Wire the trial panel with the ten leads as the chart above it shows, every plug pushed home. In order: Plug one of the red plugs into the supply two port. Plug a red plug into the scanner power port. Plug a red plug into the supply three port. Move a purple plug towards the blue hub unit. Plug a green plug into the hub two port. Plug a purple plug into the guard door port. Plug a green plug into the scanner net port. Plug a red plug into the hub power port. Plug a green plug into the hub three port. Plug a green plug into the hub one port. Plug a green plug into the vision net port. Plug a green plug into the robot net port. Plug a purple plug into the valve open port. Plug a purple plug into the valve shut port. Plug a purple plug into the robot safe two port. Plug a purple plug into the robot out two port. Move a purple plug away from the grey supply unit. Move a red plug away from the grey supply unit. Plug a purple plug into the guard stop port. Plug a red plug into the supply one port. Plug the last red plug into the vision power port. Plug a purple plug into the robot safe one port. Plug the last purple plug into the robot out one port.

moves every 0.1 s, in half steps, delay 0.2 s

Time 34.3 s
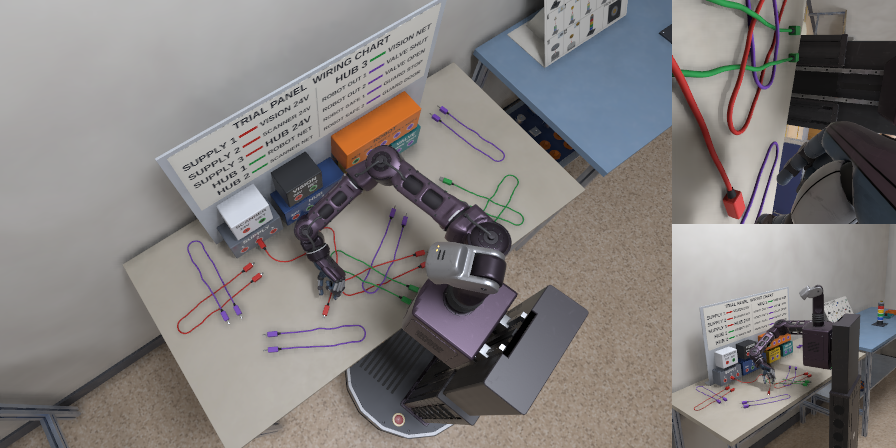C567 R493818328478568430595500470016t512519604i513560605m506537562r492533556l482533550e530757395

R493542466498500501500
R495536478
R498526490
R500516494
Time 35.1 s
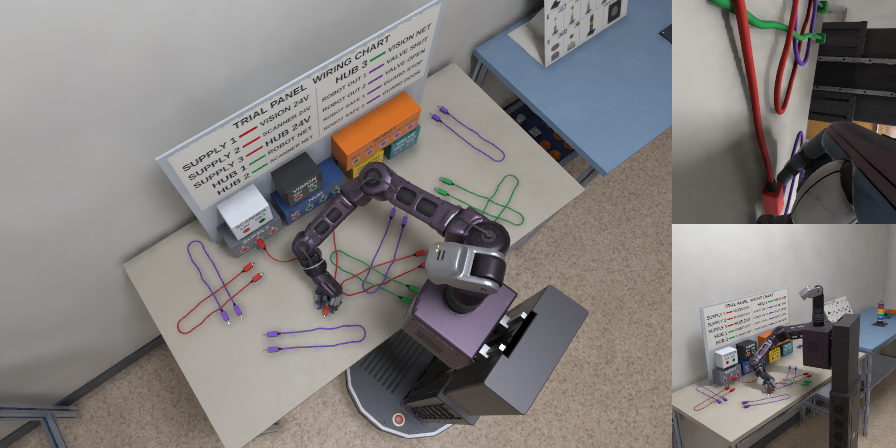C567 R491829321478567429595499470016t512519604i513560605m506537562r492533556l482533550e526766388

hold
Rt500505500i500496500
Rt500504500i500495500
Rt500504500
Rt500504500i501495500
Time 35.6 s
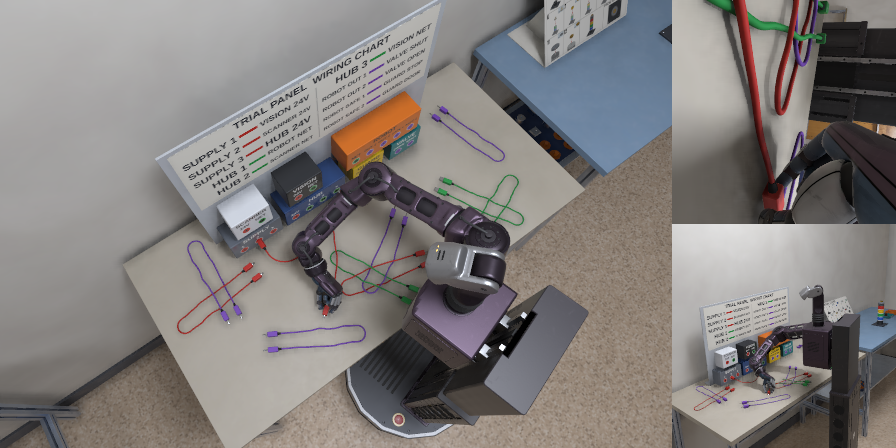C567 R491829321478567429595499470009t512524604i513555605m506537562r492533556l482533550e526766388

Rt500504500i501495500
Ri500497500
Rt500504499i500496499r500500499
Rt501509497i501492497m500500498r500500498l500501498
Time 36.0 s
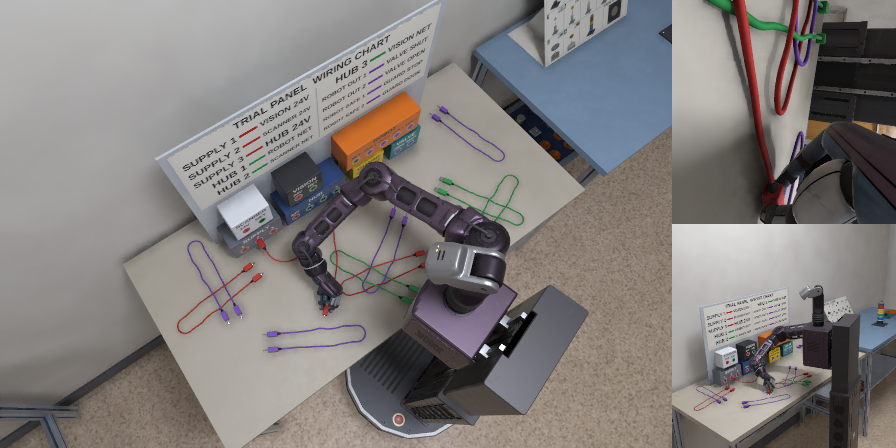C567 R491829321478567429595499470004t512527605i513551606m506537562r492533556l482533550e526766389

Rt501512496i502488496m500500497r500500497l501500498
Ri502489496l501500498
Rt501512496i502488496m500500497r500500497l501500498
Rl500500498
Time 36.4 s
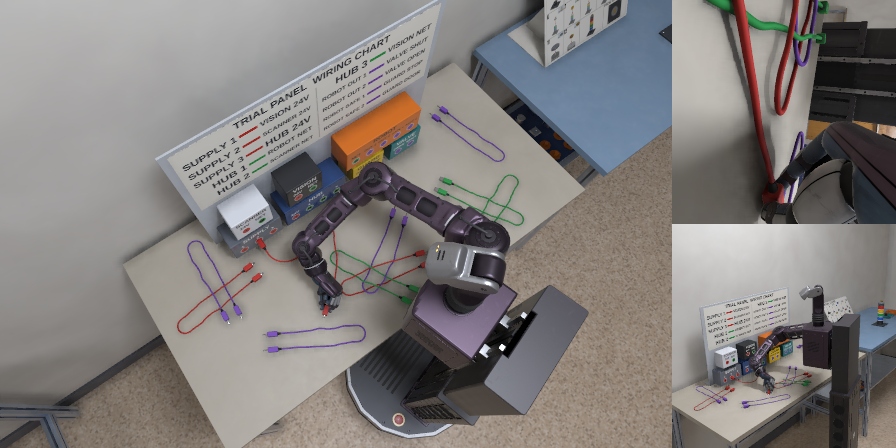C567 R491829321478567429595499470002t513529604i513550605m506537559r492533553l483533548e526766389

Rm500500497r500500498l500500498
Rr500500498l500500498
R499496498
R499490498m500500498r499500498l500501498
R499476498
R499458498500502500500
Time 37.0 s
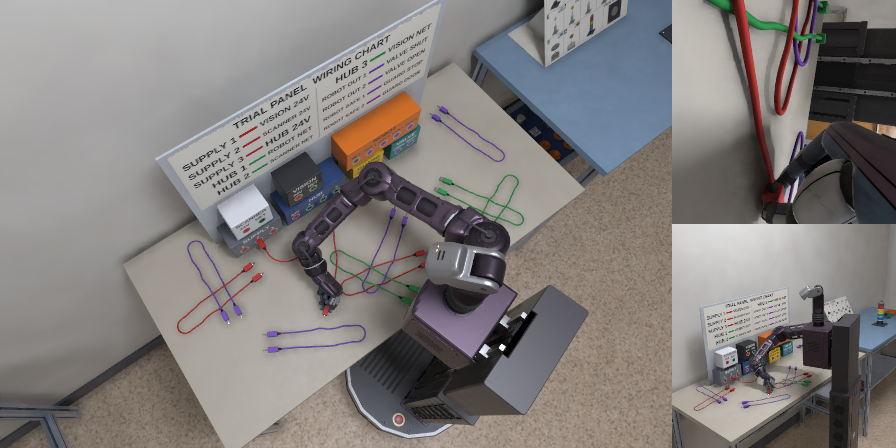C567 R491829321478567429595499470002t513529604i513550605m506537556r492533550l482533545e526766389

R498446501500508500500m500501498r500501499l500501499
R494442502497518499500
R491448506497528497500
R489454509496534495500e531470533
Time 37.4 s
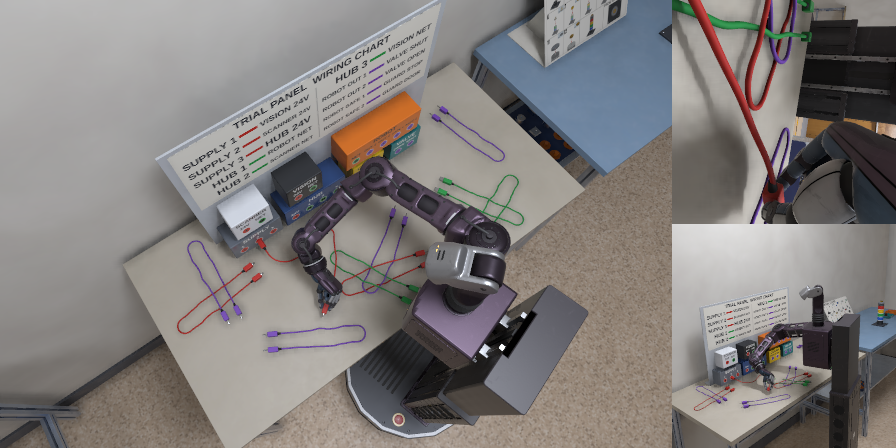C567 R491822322476567429595499468002t513529604i513550605m506537554r491533548l482534543e527762391

R487460510496538495500t502512496r500501499e533472532
R485462511494542496500
R487462510494542496500
R487460510494542496500
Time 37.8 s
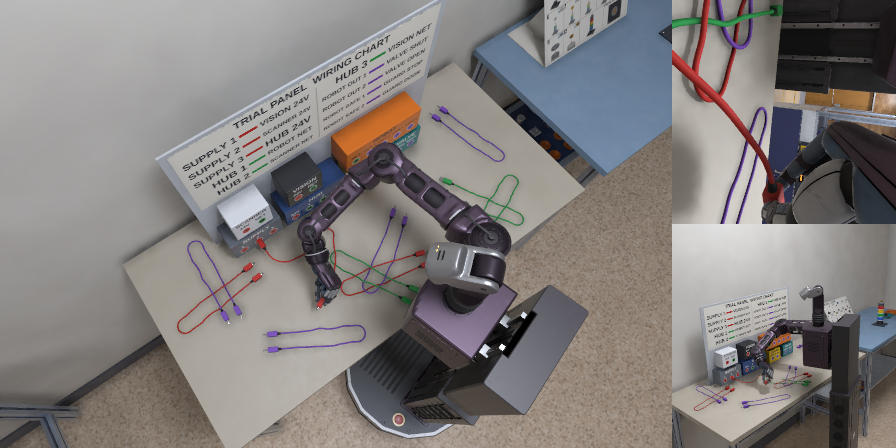C567 R487812324461566436584496445002t513529604i513550605m506538553r492535547l482535543e534755398

R487460510496542495500
R484460509496542495500
R484462509496542495500
R484464509494542496500
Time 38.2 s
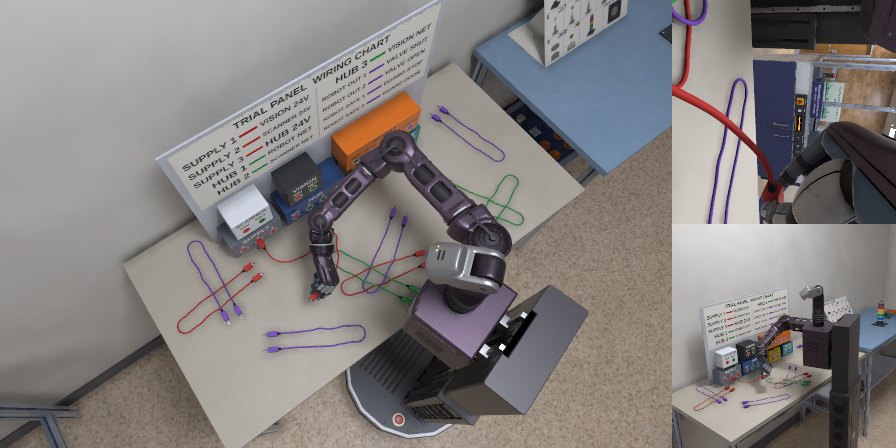C567 R485805326448565445567492426002t513529604i513550605m506538553r492535547l482535543e539751402

R481470512495540498500
R477478514495540498500
R472488516495540498500
R469496519495542498500
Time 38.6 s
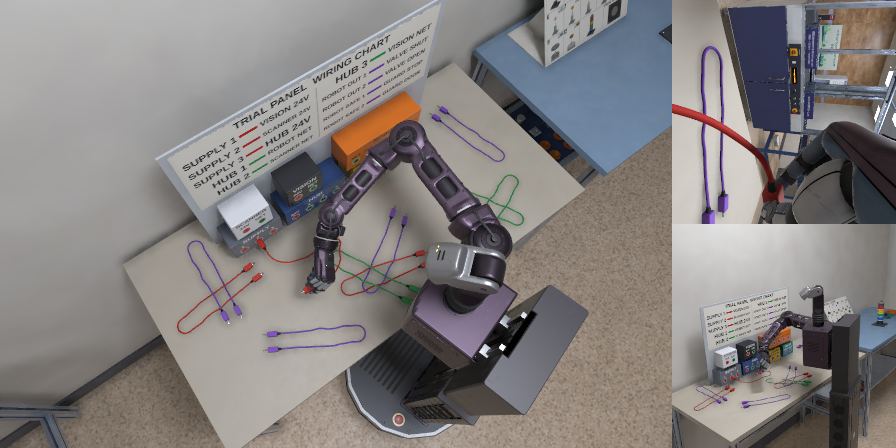C567 R480798330435566461541487410002t513529604i513550605m506538553r492535547l482535543e545745406

R468498522493542499500
R467498520494542500500
R467498520494542500500
R467496520496540500500
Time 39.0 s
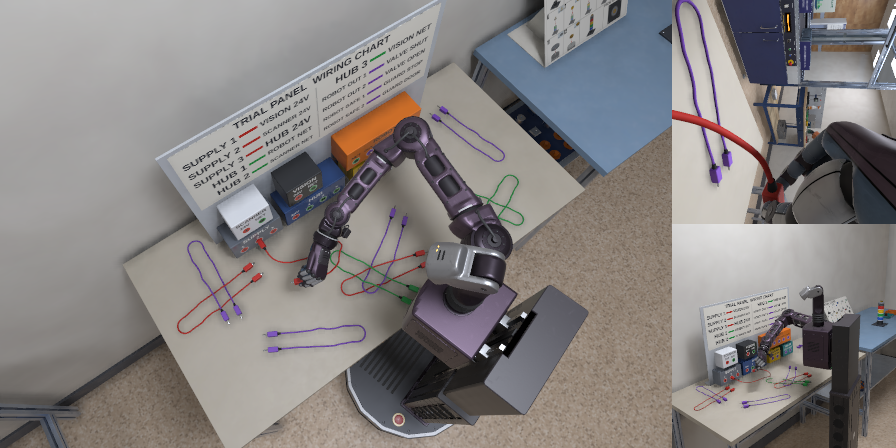C567 R474797334428565478514482403002t513529604i513550605m506538553r492535547l482535543e546744407

R467494520496540500500
R466492518494542502500
R466492518494542502500
R467490520494542502500
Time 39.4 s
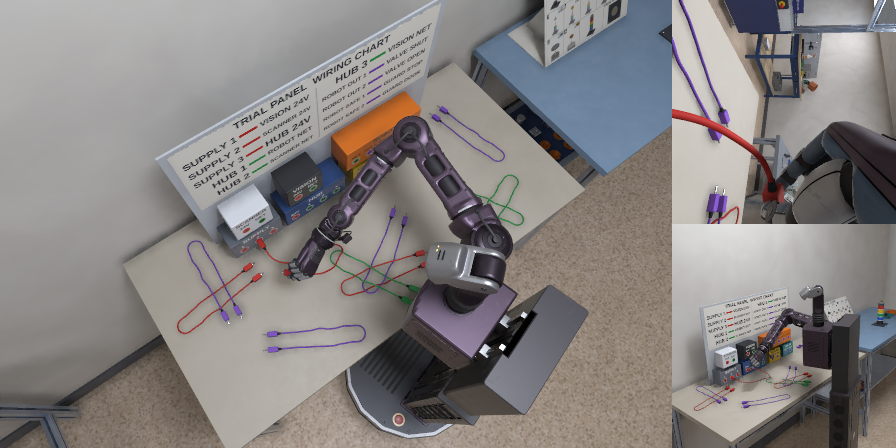C567 R467796339424565496487479403002t513529604i513550605m506538553r492535547l482535543e545742406

R466488518494542502500
R466484518494542502500
R468480517496542502500
R468478517497542503500
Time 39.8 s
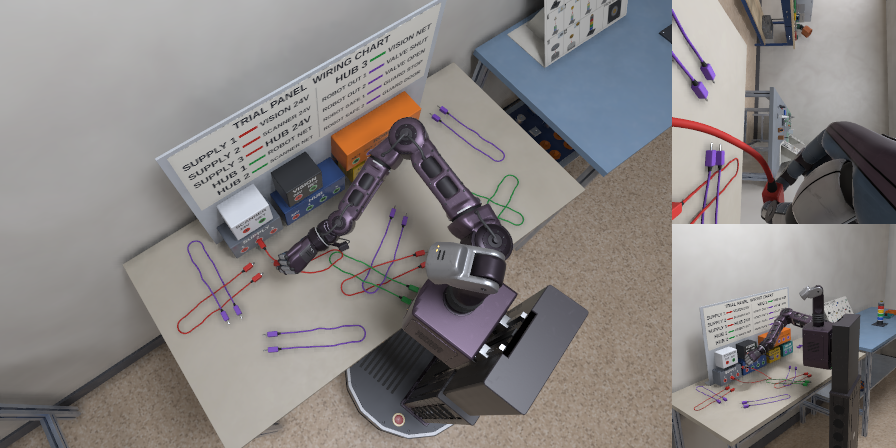C567 R461794344425564513464475410002t513529604i513550605m506538553r492535547l482535543e542742404

R469476515495542504500
R469476515495542504500e468486474
R470480517497538503500
R471488518497536503500
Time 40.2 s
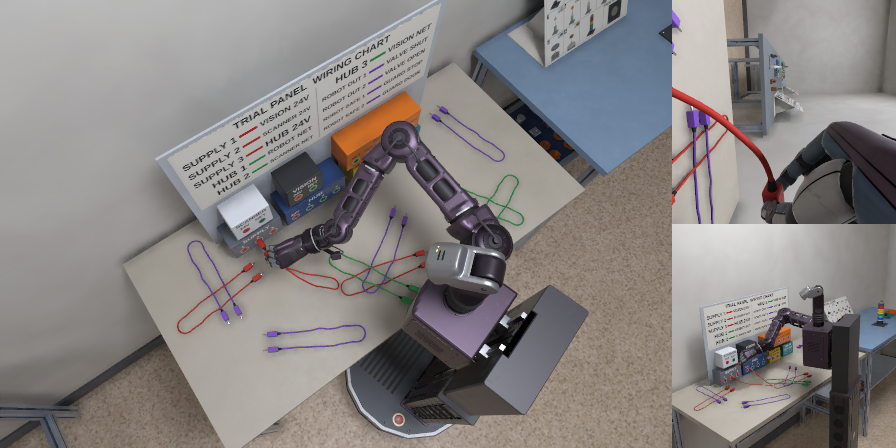C567 R454790348431564533438470427002t513529604i513550605m506538553r492535547l482535543e536739399

R473504519497528503500
R476524521499516503500
R480532521501508502500
R487530516
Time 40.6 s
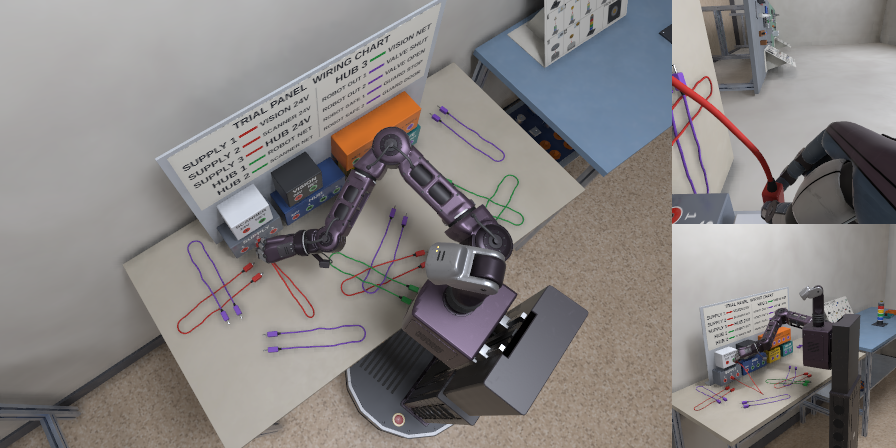C567 R449789353438564546424468443002t513529604i513550605m506538553r492535547l482535543e531741396

R494518507
R498508501
hold
hold
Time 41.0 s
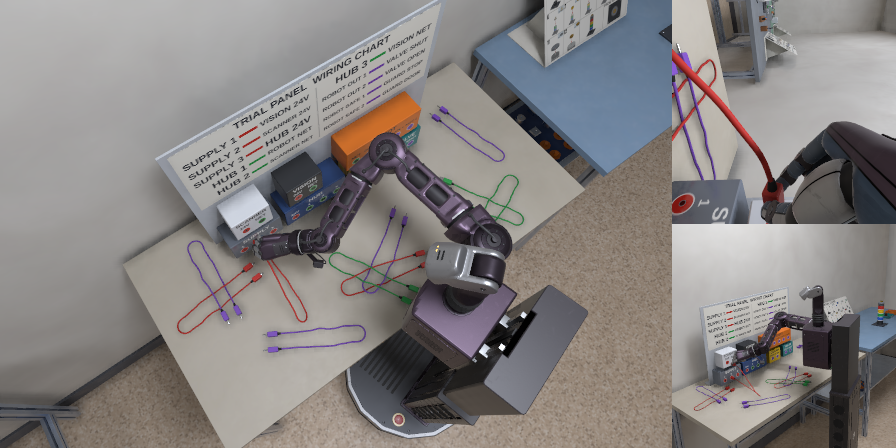C567 R447794356439563547423467445002t513529604i513550605m506538553r492535547l482535543e531745396

hold
hold
R493498505497498499500
R486498514497496499500
R481498523497494499500e506490504
